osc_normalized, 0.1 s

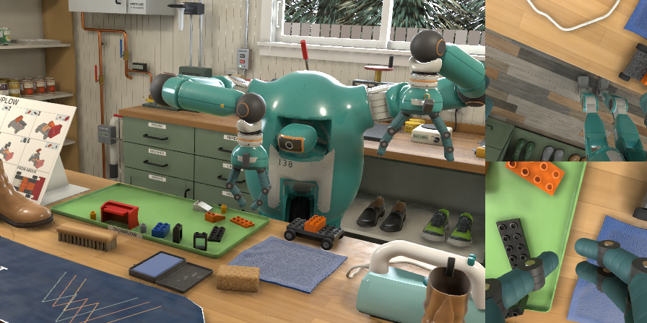R 487 -107 95, 0 1 -100, 7 100 1, 14, tips 0 -15 145, 12 16 146, -12 16 146. L 493 272 255, 0 1 -100, 0 -100 -1, 126, tips 0 75 145, 12 -74 147, -12 -74 147. Base. Camera 1728 71 541, -95 -15 -26, -17 99 4

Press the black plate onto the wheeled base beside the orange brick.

[0.023, -0.117, -0.011, -0.003, -0.001, 0.053, 0.72, 0.000, 0.000, 0.000, 0.000, 0.000, 0.000, 0.000, 0.000, 0.000, 0.000, 0.000, 0.000, 0.000, 0.000, 0.000, -1.00, 0.000, 0.000, 0.000, 0.000, 0.000, 0.000, 0.000, 0.000, 0.000, 0.000, 0.000, 0.000]
